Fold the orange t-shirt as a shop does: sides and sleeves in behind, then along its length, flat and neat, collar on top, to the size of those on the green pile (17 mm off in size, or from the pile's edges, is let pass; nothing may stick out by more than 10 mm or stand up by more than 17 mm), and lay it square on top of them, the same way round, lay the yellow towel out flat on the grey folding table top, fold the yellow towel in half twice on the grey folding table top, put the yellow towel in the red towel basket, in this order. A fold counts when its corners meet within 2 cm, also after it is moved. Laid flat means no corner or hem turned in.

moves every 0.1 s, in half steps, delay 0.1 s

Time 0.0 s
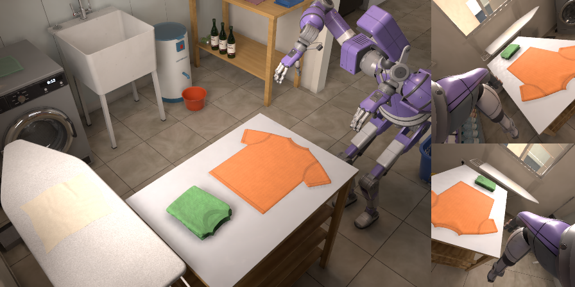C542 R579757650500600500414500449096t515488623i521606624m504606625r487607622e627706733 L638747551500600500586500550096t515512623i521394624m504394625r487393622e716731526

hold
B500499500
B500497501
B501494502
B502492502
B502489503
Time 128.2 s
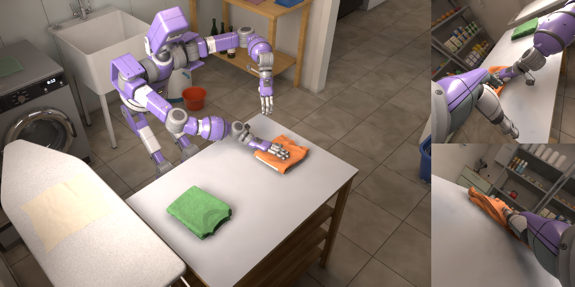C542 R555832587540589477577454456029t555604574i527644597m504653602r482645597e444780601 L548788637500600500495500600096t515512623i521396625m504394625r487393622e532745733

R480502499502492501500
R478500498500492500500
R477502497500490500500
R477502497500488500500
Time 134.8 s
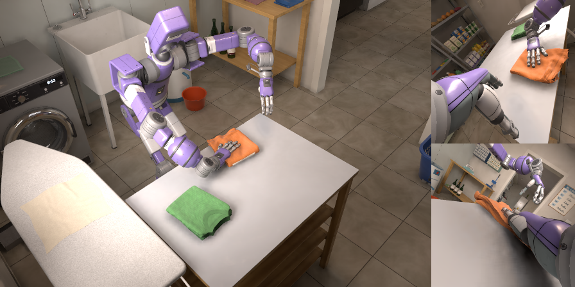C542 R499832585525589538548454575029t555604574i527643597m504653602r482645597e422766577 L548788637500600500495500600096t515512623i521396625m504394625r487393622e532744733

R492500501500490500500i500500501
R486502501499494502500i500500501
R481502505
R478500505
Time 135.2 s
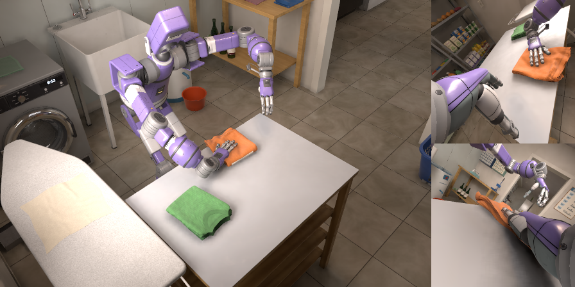C542 R496832585522589539544455578029t555604574i527644597m504653602r482645597e423767578 L548788637500600500495500600096t515512623i521396625m504394625r487393622e532744733

R479500506
R487500503
hold
R500500500
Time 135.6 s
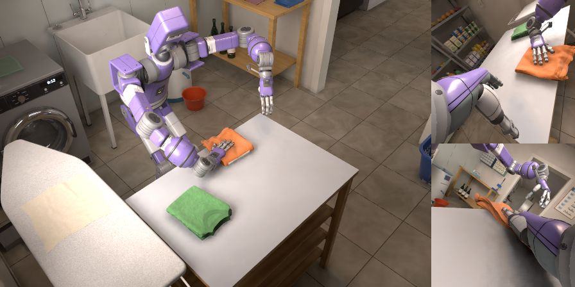C542 R493832586522589539544455578029t555604574i527644597m504653602r482645597e418765575 L548788637500600500495500600096t515512623i521396625m504394625r487393622e532744733

hold
hold
hold
hold
Rm501500500
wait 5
Rm500500501
hold
hold
hold
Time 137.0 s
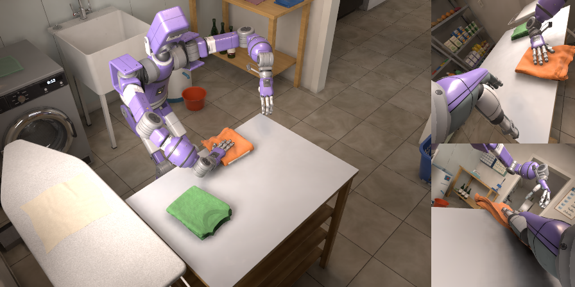C542 R493832586522589539544455578030t555604574i527644597m505654602r482645597e418764575 L548788637500600500495500600096t515512623i521396625m504394625r487393622e532744733

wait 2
Rm500499500
Rm500500499
Rm500500498
Rm500500499
Rm500500498
Rm500500497
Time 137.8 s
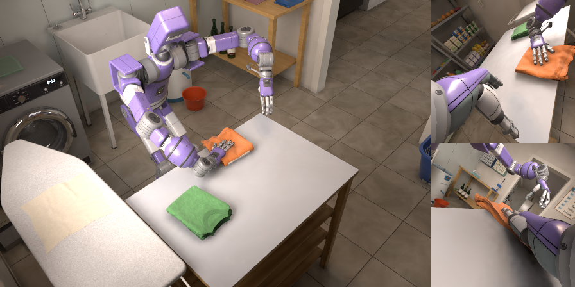C542 R493832586522589539544455578028t555604574i527644597m504651605r482645597e418764575 L548788637500600500495500600096t515512623i521396625m504394625r487393622e532744733

hold
Rm500503493
Rm500502495
Rm500502498
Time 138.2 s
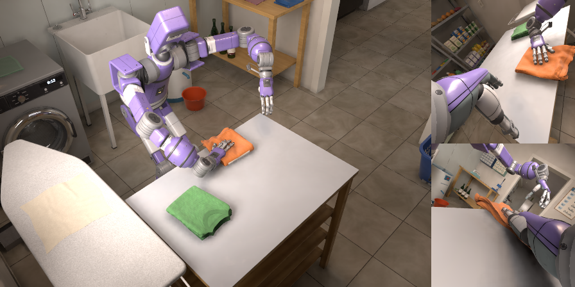C542 R493832586522589539544455578030t555604574i527644597m504654599r482645597e418765575 L548788637500600500495500600096t515512623i521396625m504394625r487393622e532744733

Rm500502500
hold
Rm500499503
Rm500497504
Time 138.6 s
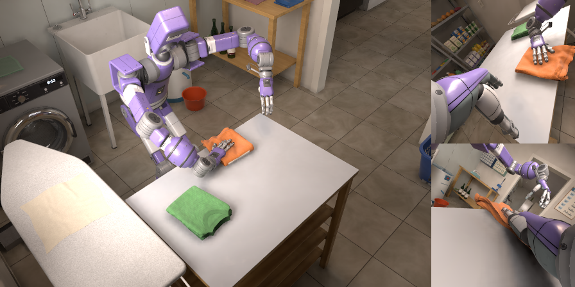C542 R493832586522589539544455578031t555604574i527644597m504656598r482645597e418764575 L548788637500600500495500600096t515512623i521396625m504394625r487393622e532744733

hold
hold
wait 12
R497500503500496500500
R496500505500492500500
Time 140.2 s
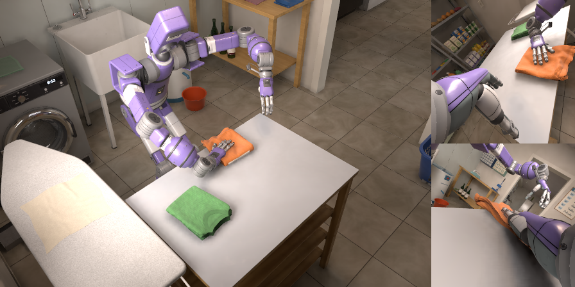C542 R493832586522589539544455578029t555604574i527644597m504654601r482645597e418764575 L548788637500600500495500600096t515512623i521396625m504394625r487393622e532744733

R495502506500490500500
R495502506500492500500
R495500506500492500500
R495500506500490500500
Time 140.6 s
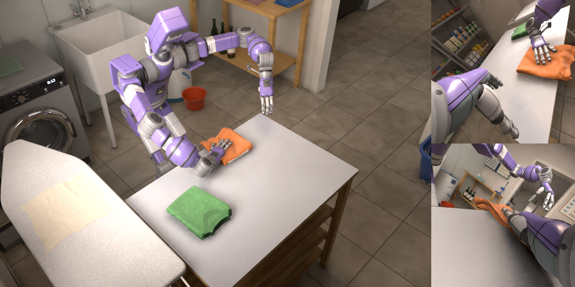C542 R491832588520589541539455580029t555604574i527644597m504654601r482645597e420765576 L548788637500600500495500600096t515512623i521396625m504394625r487393622e532744733

R495502506500490500500
R496502507500492500500
hold
hold
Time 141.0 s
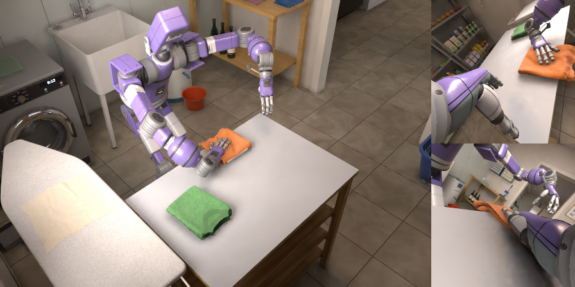C542 R490832589517589542533454582029t555604574i527644597m504654601r482645597e422766577 L548788637500600500495500600096t515512623i521396625m504394625r487393622e532744733

hold
R500500500
hold
R500494500
R500484500
R500478500
R500478500
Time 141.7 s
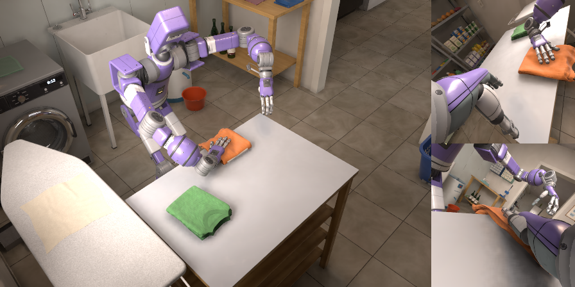C542 R490830589517589542533454583029t555604574i527644597m504654601r482645597e421765577 L548788637500600500495500600096t515512623i521396625m504394625r487393622e532744733

R500478500
R500478500
R500478500
R498478499
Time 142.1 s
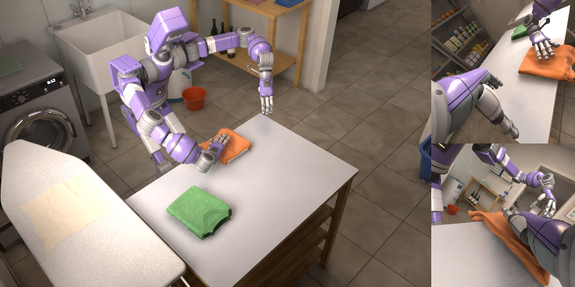C542 R490825589517589542533455583029t555604574i527644597m504653601r482645597e420761575 L548788637500600500495500600096t515512623i521396625m504394625r487393622e532744733

R488474498497508503500
R476470498496522505500e440446472
R467466499495528506500
R464466499493530505500
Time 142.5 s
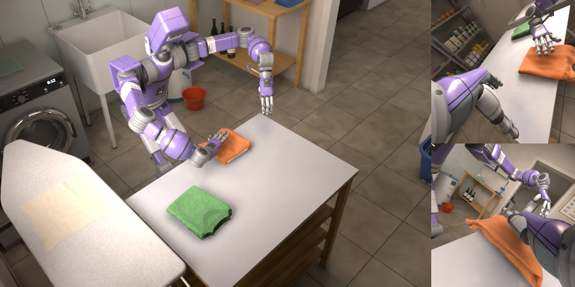C542 R487819588519591538543457580029t555604574i527644597m504653601r482645597e412753572 L548788637500600500495500600096t515512623i521396625m504394625r487393622e532745733

R464466499493530505500e413460483
R464466499494530508500e414468489
R467466499494530508500
R466466501495530506500e425468500
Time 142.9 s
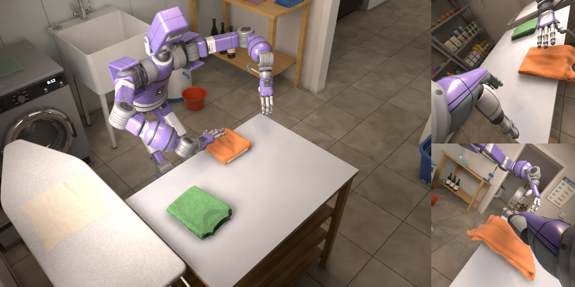C542 R479812588522593528563465569029t555604574i527644597m504653601r482645597e394744568 L548788637500600500495500600096t515512623i521396625m504394625r487393622e532745733

R467462499493530505500e428466506
R466468498493528505500e436468509
R466468501494528508500e439470512
R469466500494528508500e443464516
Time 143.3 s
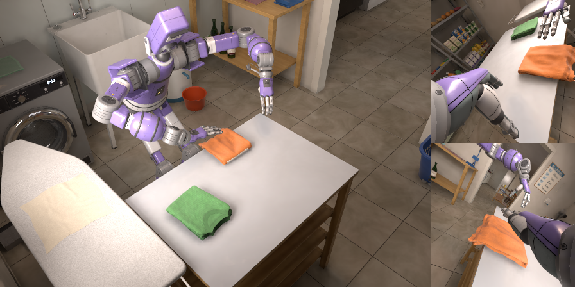C542 R472804587524596518578471555029t555604574i527644597m504653601r482645597e379736569 L548788637500600500495500600096t515512623i521396625m504394625r487393622e532745733

R477476499496522505500e461476512
Re485488506
hold
hold
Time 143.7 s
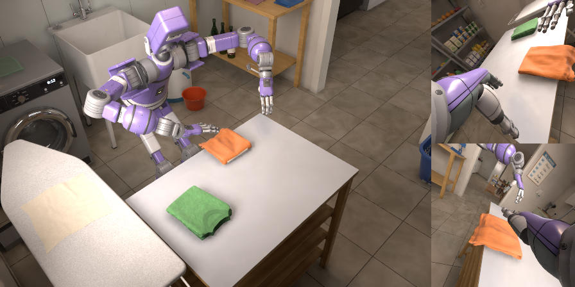C542 R468800587523597512585474545029t555604574i527644597m504653601r482645597e370731571 L548788637500600500495500600096t515512623i521396625m504394625r487393622e532744733

hold
R499500502
Rt507495503i499497504m500499502
R500500500t522473517i498487513m500490510r501496505
Rt518444535i496475521m500474519r502488512
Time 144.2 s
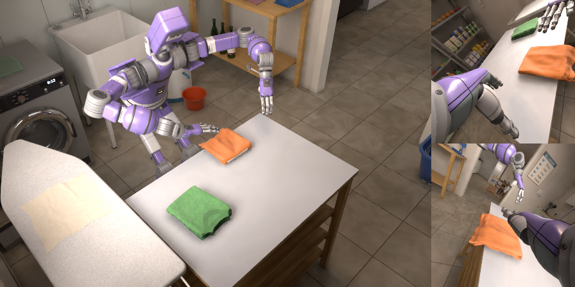C542 R468800587523597512585474545030t557603575i527643598m504653602r482645597e371731571 L548788637500600500495500600096t515512623i521396625m504394625r487393622e532745733

Rt487419544i495468521m500467518r504478517
Rt442411532i497477513m500469512r504470518
Rt449441514i498487506r503480511
Rt465469500m500488502r502485506
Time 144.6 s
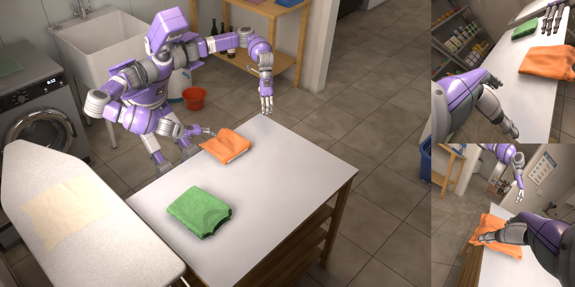C542 R468800587523597512585474545079t552520624i521610622m504618623r486622616e371731571 L548788637500600500495500600096t515512623i521396625m504394625r487393622e532745733

Rt488488497i500498501r501493502
Rt493495498
hold
hold
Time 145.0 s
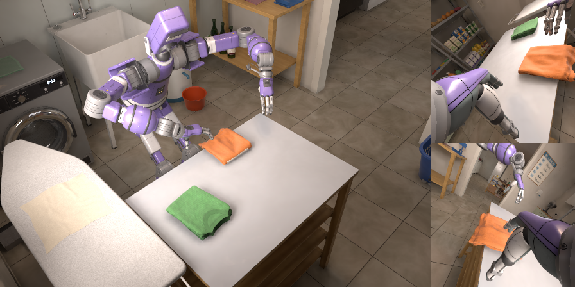C542 R468800587523597512585474545096t517488623i521606624m504606625r488607622e371731571 L548788637500600500495500600096t515512623i521396625m504394625r487393622e532745733

hold
hold
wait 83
Re494512498
Re490522497
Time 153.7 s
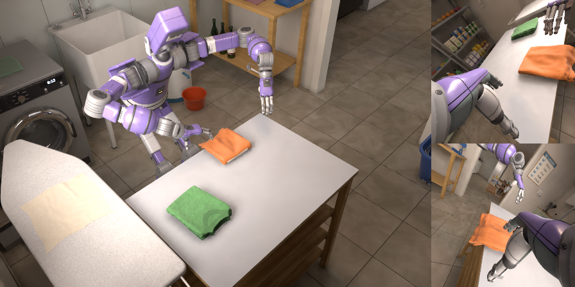C542 R468800587523597512585474545096t515488623i521606624m504606625r488607622e371731571 L548788637500600500495500600096t515512623i521396625m504394625r487393622e532745733

Re490526497
Rt500508502i500498501m500498500r500498500e487528497 Lt500492502i500502501m500502500r500502500
R499500502501504493500t500511502i500493501m500492500r500492500 L490502500493496496500t500487502i500508501m500508500r500508500
R496500502500508487500i500489501m500488500r500488500 L477508497485492493500t500486501i500511500m500512500r500511500
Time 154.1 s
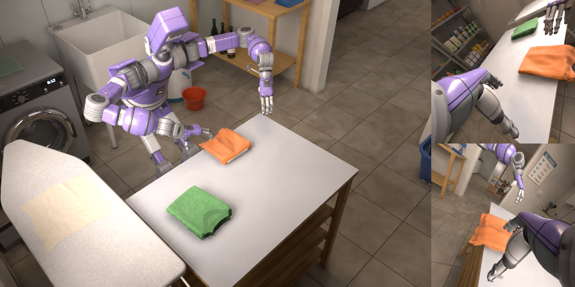C542 R468800587523597512585474545096t515490623i521605624m504606625r488606622e368736571 L548788637500600500495500600096t515511623i521396625m504394625r487394622e532745733

R496498502501508486500t500506500i500487500m500488500r500488500 L468510497481490492500t500495500i500511500m500512500r500511500
R496498502503510484500t500504500i500496500m500495500r500495500 L468508497481490492500t500497499i500503499m500505500r500504500
R497498503503510484500t500504500i500496500m500495500r500495500 L471508497481490492500t500498500i500502500m500505500r500504500
R497498503500508484500t500502500m500499500 L471510497481490492500t500494500i500502500m500501500r500503500
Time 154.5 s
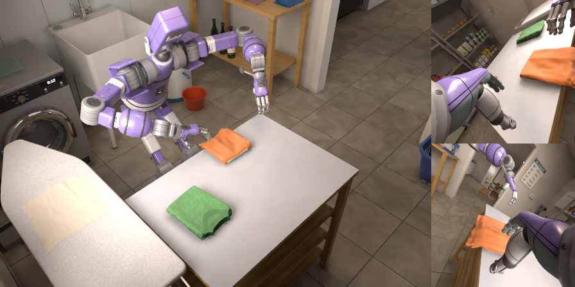C542 R468800587532594512585466541077t515500625i521592625m504593625r488593622e363740572 L543789636505599489489511599076t515499625i521409626m504407625r487406622e530747739

R496498502500508484500t500508500i500493500m500497500 L471512497481490492500t500499500i500501500m500501500r500501500
R495500503501510486500t500501500i500499500m500499500 L470510496481490492500m500501500r500502500
R497500503503510484500t500508500i500496500m500496500 L470510496482490490500r500501500
R497498503503510484500t500498500i500502500m499500500 L471510497479490491500
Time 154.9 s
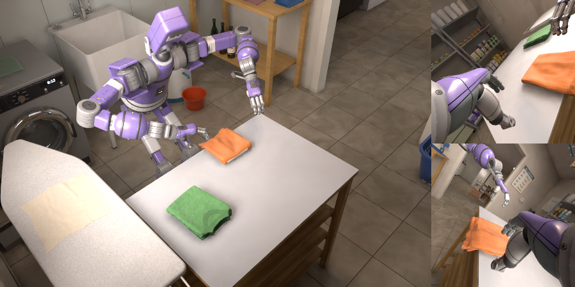C542 R468799588545589510583455533067t515506625i521587626m504590625r488590622e357745573 L537791635514596474482528594071t515495624i521410625m504409625r487409622e528749745

R496500505503510487500 L472512503478492492500m500501500
R496502507503510487500i500503500 L472514508477494494500
R497502510506512487500 L474516510477494494500
R497502510505512488500 L476516511477494494500
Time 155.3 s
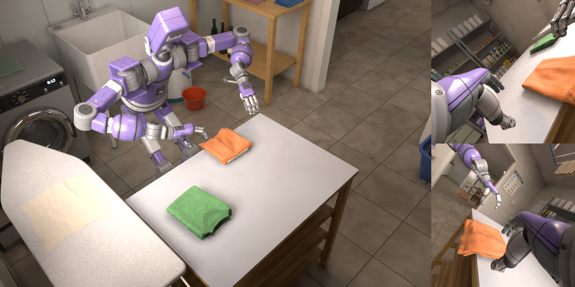C542 R467799589555583508580445526069t515505625i521589626m504590625r488590622e352751575 L530794635521589460479544587071t515496624i521410625m504410625r487409622e526753749

R498502512505512488500 L476516511477494494500
R498502512505512488500 L474516510477496494500
R497504510505512488500 L474518510477496494500
R497504510506510487500 L476518511477494494500
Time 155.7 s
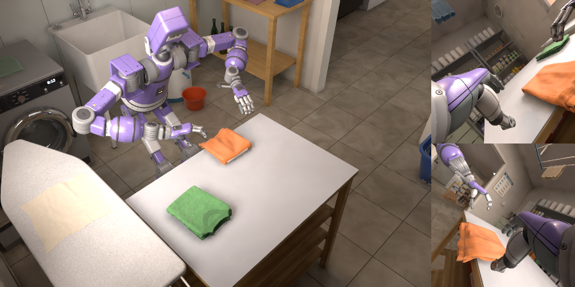C542 R467799591563578505576438517070t515504625i521589626m504590625r488590622e348758578 L525797636527580446478559577071t515496624i521410625m504410625r487409622e523756753

R497504510506510487500 L474516510477494494500
R497502510505512488500 L474516507477496494500
R500502510505512488500 L475516508477496494500
R500504510506512487500 L474518510477494494500
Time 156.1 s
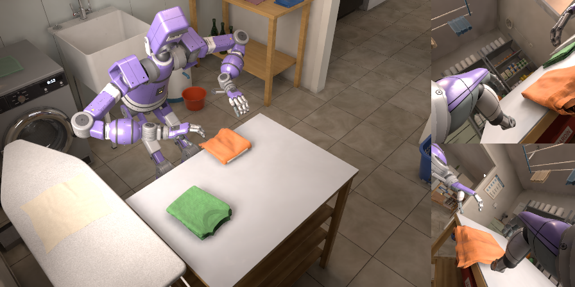C542 R467799593570572502571430508070t515504625i521589626m504590625r488590622e344767582 L519800638532568434478573565071t515496624i521410625m504410625r487409622e523760752

R497504510506512487500 L475518508477494494500
R495504512505512488500 L474518507477496494500e507534472
R489514517500514487500 L468520510477498494500
R481524520497516485500e475558552 L463522511478498495500
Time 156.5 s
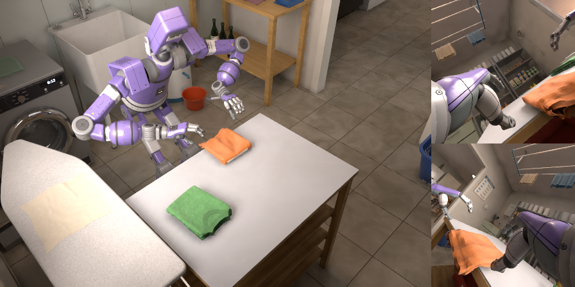C542 R466800595576565498565424499070t515504625i521589626m504590625r488590622e341776587 L514804640538554425479584550071t515496624i521410625m504410625r487409622e524767748

R474528523495518483500e471564567 L460526511478500495500
R473530524494518485500 L460526511477500494500
R474530523494518485500 L460526511478500495500
R474530523493518484500 L460526511477500497500
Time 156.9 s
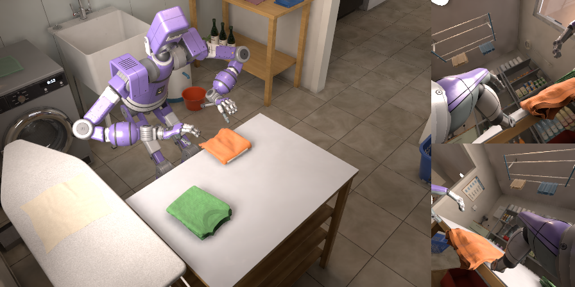C542 R461805599582555486554416494070t515504625i521589626m504590625r488590622e335788600 L505808642540538417482592534071t515496624i521410625m504410625r487409622e524778742

R475530524493516484500 L460526511477500497500
R477528525494516485500 L461526510478500495500
R488528524495516483500 L466522501485500496500
R503524525497514482500 L475516493
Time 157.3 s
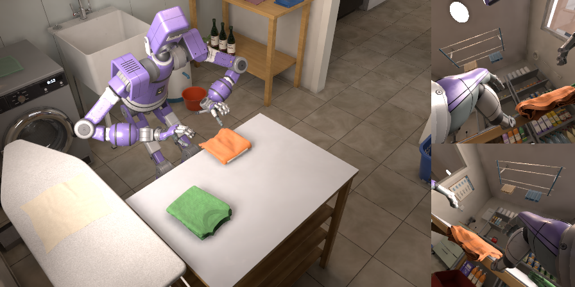C542 R456811604586543472543410491070t515504625i521589626m504590625r488590622e332795612 L496813645541521411485597517071t515496624i521410625m504410625r487409622e520790736

R511524527500512482500 L479514488498500499500
R513522526500512482500 L482514488e493520477
R513522526500512482500 L480514486498500499500
R513522526498512483500 L479514488
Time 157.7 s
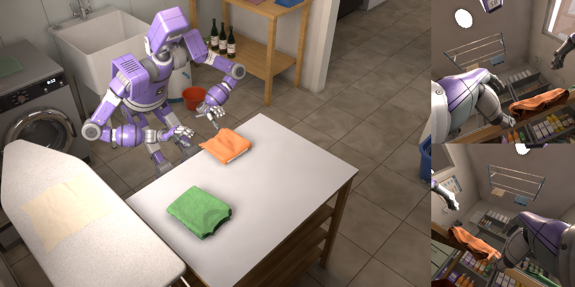C542 R457815609588530462528405489070t515504625i521589626m504590625r488590622e337805621 L491817642541518411487598514071t515496624i521410625m504410625r487409622e518796731

R511524527498514483500 L479514488500500497500
R511522524500512482500 L480512489
R507514516 L488508493498500499500
R503506505500502497500
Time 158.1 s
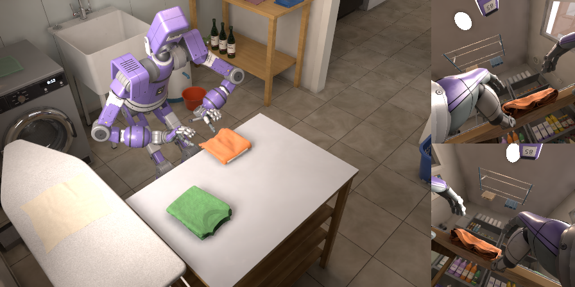C542 R460819615587518454513402488070t515504625i521589626m504590625r488590622e344814629 L487820640542517411488598513071t515496624i521410625m504410625r487409622e515800727

R500500500
hold
hold
hold
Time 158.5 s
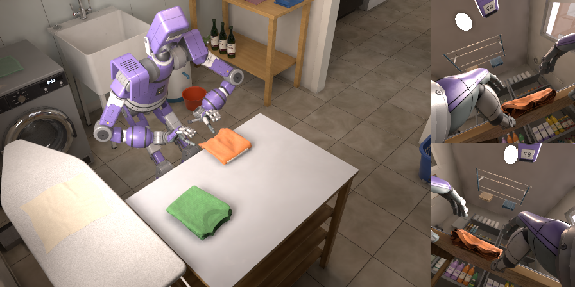C542 R460820615587516453512401488070t515504625i521589626m504590625r488590622e345815630 L486820639542516411488599512071t515496624i521410625m504410625r487409622e515801727

R510502498 L504502493
R519504495 L510504485
R525504492 L511504480
R523504493 L511502480
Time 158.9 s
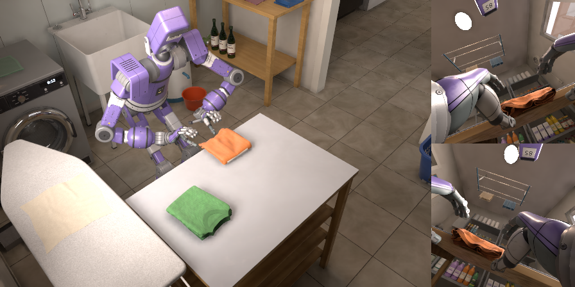C542 R463820615587516453512401488070t515504625i521589626m504590625r488590622e347816630 L487821637542516410488599512071t515496624i521410625m504410625r487409622e515801726

R523504493 L511502480
R522504495 L511504483
R520502491 L513504485
R516500487 L513502485e507494488
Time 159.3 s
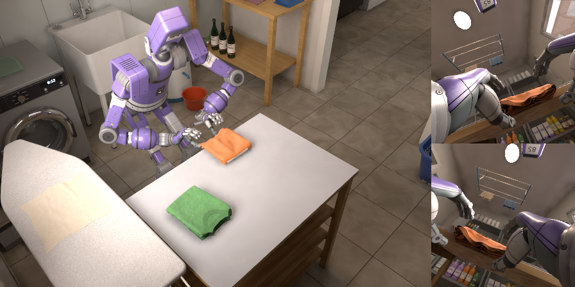C542 R468821613587516453512401488070t515504625i521589626m504590625r488590622e351818630 L490821633542516410488599512071t515496624i521410625m504410625r487409622e515801724

R513500485 L513500485
R514500483 L515500484
R515500484 L514500486
R514500486 L514498486
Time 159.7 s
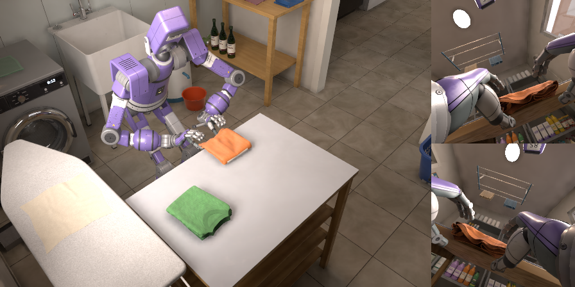C542 R471821610587516453512401488070t515504625i521589626m504590625r488590622e354819629 L493821630542516411488599512071t515496624i521410625m504410625r487409622e516801721

R514500486 L515500484
R514500486 L515500484
R513500485 L513500485
R513500485 L511500486
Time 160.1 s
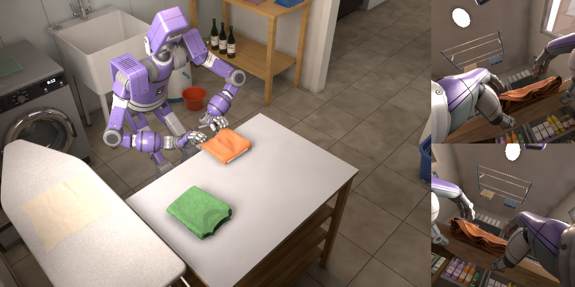C542 R474821606587516453512401488070t515504625i521589626m504590625r488590622e357820627 L496821626542516411488599512071t515496624i521410625m504410625r487409622e517800720

R508500491 L509500492
hold
R500500500
hold
Rt500502500i500498500m500497500r500497500 Lt500496500i500503500m500503500r500502500
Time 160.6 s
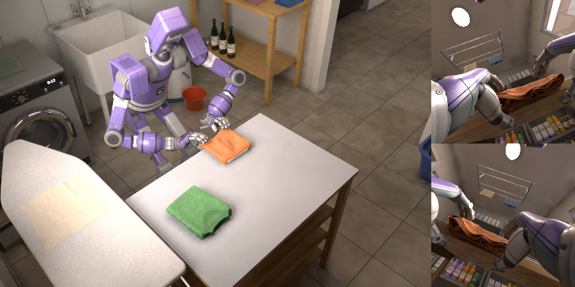C542 R476821605587516453512401488070t515504625i521589626m504590625r488590622e359821626 L498821625542516410488599512071t515496624i521410625m504410625r487409622e517800719

Rt500504500i500496500m500495500r500495500 Lt500494500i500505500m500505500r500504500
R500498500i500496500m500495500r500495500 L500498500502500501500i500505500m500505500r500505500
Rt500504500i500496500m500495500r500495500e498502509 Lt500495500i500505500m500505500r500505500
R500498500502500501500t500504500i500496500m500495500r500495500 L500498500t500495500i500505500m500505500r500505500
R500496500i500495500m500495500r500495500 L500498500i500505500m500505500r500505500
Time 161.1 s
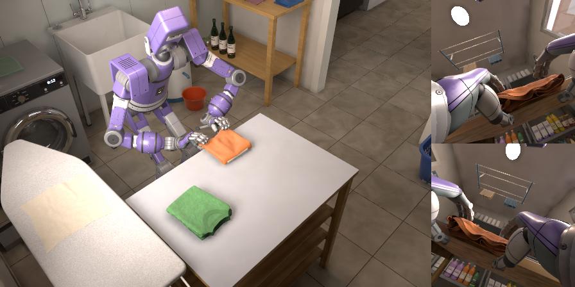C542 R476821605587516453512401488061t515508625i521585626m504584625r488584622e359821627 L498821625541517411488598513059t515490624i521416625m504416625r487415622e517799719

Rt500504500i500495500m500495500r500495500 L500496500t500496500i500505500m500505500r500505500
Rt500504500i500495500m500495500r500495500 Lt500496500i500505500m500505500r500505500
R500498500t500504500i500495500m500495500r500495500 L500498500502500501500t500496500i500505500m500505500r500505500
Rt500504500i500495500m500495500r500495500 L500498500t500496500i500505500m500505500r500505500
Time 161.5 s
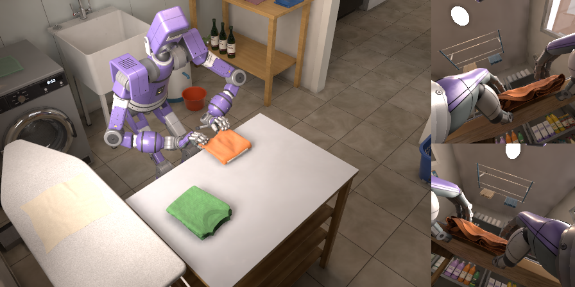C542 R476821605587517453512402487052t515512625i521580626m504578625r488578622e358821627 L498820625542517411488598513049t515486624i521421625m504422625r487420622e517799720

R500498500502500501500t500504500i500495500m500495500r500495500 Lt500496500i500505500m500505500r500505500
Rt500504500i500494500m500495500r500495500 L498498499t500496500i500505500m500505500r500506500
R500498500t500505500i500494500m500495500r500495500 Lt500496500i500505500m500505500r500506500
Rt500505500i500494500m500495500r500495500 L501498498t500496500i500505500m500505500r500506500
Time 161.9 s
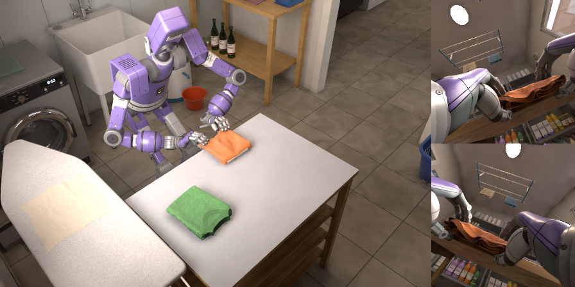C542 R476820605586518453513402486039t515518625i521572626m504571625r488571622e358821627 L497820625541518411487598514036t515480624i521429625m504429625r487428622e518799720

R500496500t500505500i500494500m500495500r500495500 L501496498t500496500i500505500m500505500r500506500
Rt500505500i500494500m500495500r500495500 L500496500502500501500t500496500i500505500m500505500r500506500
R500498500502500501500t499506500i500494500m500495500r500495500 Lt500496500i500505500m500505500r500506500
R501498498t499506500i500494500m500495500r500495500 Lt500496500i500505500m500506500r500506500
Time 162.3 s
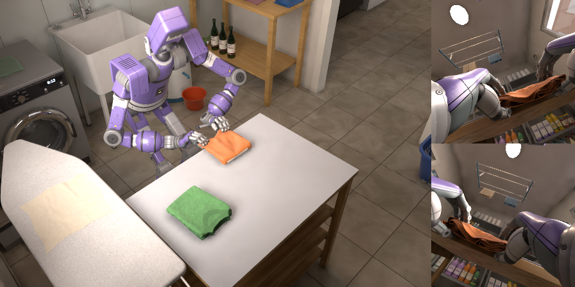C542 R476820605586518453513402486026t516523625i521564626m504565625r488565622e358821628 L498819625541518411487598514026t515476624i521435625m504435626r487435622e518799720

R501498498t500506500i500494500m500494500r500495500 L500498500t500495500i500505500m500506500r500506500
R500498500t500506500i500494500m500494500r500495500 Lt500495500i500505500m500506500r500506499
R500498500t500506500i500493500m500494500r500495500 L500498500502500501500t500495500i500505500m500506499r500506499
Rt500506499i500493499m500494499r500494500 Lt499495500i500506500m500507499r500506500
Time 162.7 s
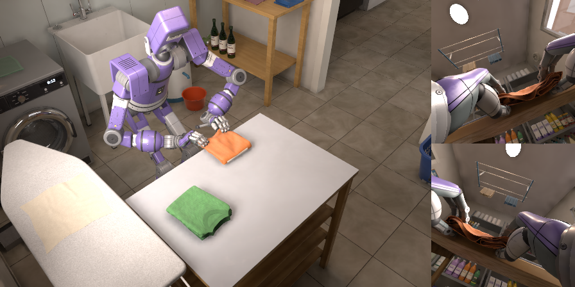C542 R476819605586519453513402486014t515530625i521558626m504560626r488560622e358821628 L498819625541519411487598514016t516471624i521440626m504441626r487442622e518798720

R500498500502500501500t500507500i500492499m500493499r500494500 L500498500t499495500i500506500m500507499r500505500
Ri500492498m501492499r500494499 Lt500494500i500506500r500506500
R500500500t500502499i500496499m501492499r500493499 Lt500493500i500507499m500507499r500506499
Rt500511496i499492497m501494497 Lt500492499i500507498m500508498
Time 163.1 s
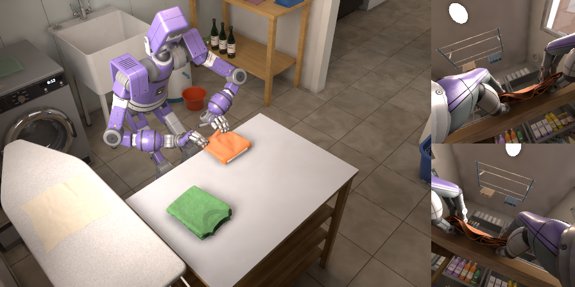C542 R476818605586519453514402485006t515533626i522554627m503555627r488553623e358821628 L497818625541519411486598515006t515467625i521446626m504445627r487448623e518798720

Rt502526491i498484494m501490495r500495499 Lt501488496i500509497m501506497
Rt504538484i497478490m501487493 Lt502473490i499516494m501511495r501504499
Rt504540481i497475488m501486492r501493496 Lt504462482i497522489m501514492
Ri496475488 Lt504460480i495522489m501516492
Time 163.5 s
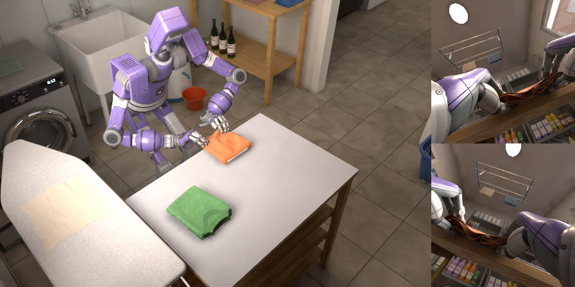C542 R476818604586519453514402485004t516535625i522553627m504554627r487551623e357821628 L497818625541519411487598515003t515466625i524450625m504446627r486450623e518798720

Rm500485492 Li493519491
L503504500t506461481i496522489
Rr501497499 Lr502508496
Li497522489m497515492
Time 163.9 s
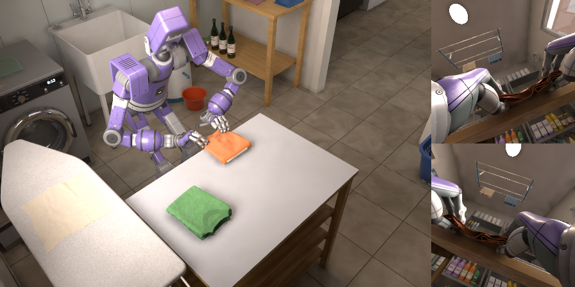C542 R476818604586519453514402485003t516536625i522554627m505555627r487547620e358821628 L498818625541519411487598515001t513465625i521451625m508447627r487450623e518798721

hold
hold
hold
hold
R503492497505500504500 L503494500503500505500
